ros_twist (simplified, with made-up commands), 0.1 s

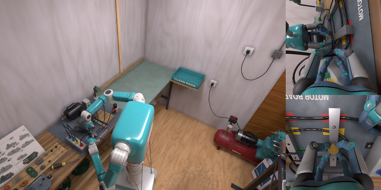R 471 -57 906, 0 0 -100, 89 46 0, 21, tips 0 -17 122, 17 0 122, 0 17 122, -17 0 122. L 426 21 919, 59 -73 -34, -74 -32 -59, 9, tips 0 11 123, 10 0 122, 0 -11 122, -12 0 123. Base. Camera -221 782 2226, 16 -74 -65, -97 -24 4

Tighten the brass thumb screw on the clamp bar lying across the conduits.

right_twist: {linear: {x: 0.000, y: 0.000, z: -0.005}, angular: {x: 0.00, y: 0.00, z: 0.00}}
right_gripper: {position: 0.021}
right_thumb: {thumb_x: 0.000, thumb_y: -0.042, thumb_z: 0.016}
right_index: {index_x: 0.056, index_y: 0.000, index_z: 0.021}
right_middle: {middle_x: 0.000, middle_y: 0.057, middle_z: 0.022}
right_ring: {ring_x: -0.057, ring_y: 0.000, ring_z: 0.022}
left_twist: {linear: {x: 0.000, y: 0.000, z: 0.000}, angular: {x: 0.00, y: 0.00, z: 0.00}}
left_gripper: {position: 0.000}
left_thumb: {thumb_x: 0.000, thumb_y: 0.000, thumb_z: 0.000}
left_index: {index_x: 0.000, index_y: 0.000, index_z: 0.000}
left_middle: {middle_x: 0.000, middle_y: 0.000, middle_z: 0.000}
left_ring: {ring_x: 0.000, ring_y: 0.000, ring_z: 0.000}
cmd_vel: {linear: {x: 0.000, y: 0.000}, angular: {z: 0.00}}
